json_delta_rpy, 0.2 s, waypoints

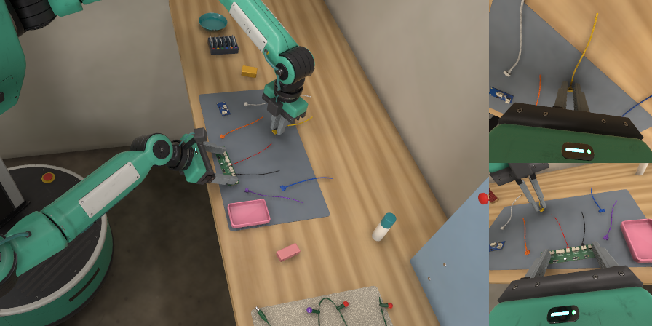R 613 292 16, 52 66 -54, 78 -62 0, 85. L 657 473 24, -1 -1 -100, 96 -28 -1, 13. Camera 921 -278 870, -25 56 -79, 84 53 10

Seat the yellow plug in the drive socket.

{"right": {"position": {"x": 1.0, "y": -0.3, "z": -9.1}, "rotation": {"roll": -0.7, "pitch": 0.7, "yaw": -0.2}}, "left": {"position": {"x": 7.6, "y": -23.1, "z": 6.3}, "rotation": {"roll": 0.0, "pitch": -0.2, "yaw": -6.3}, "grip": 0.08}}
